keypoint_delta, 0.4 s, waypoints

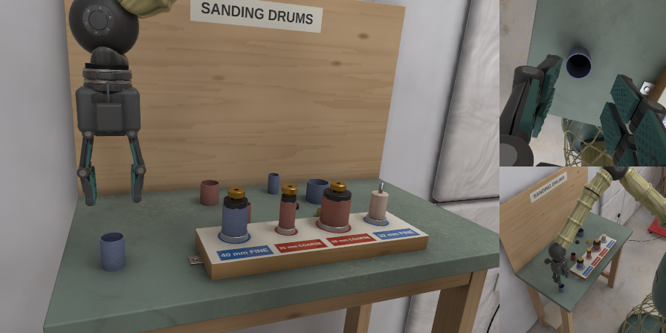R -194 188 517, 1 100 0, 94 -1 33, 50. Camera 1180, 1 27 96, 100 -5 0

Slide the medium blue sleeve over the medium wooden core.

R495591501498500500498501500
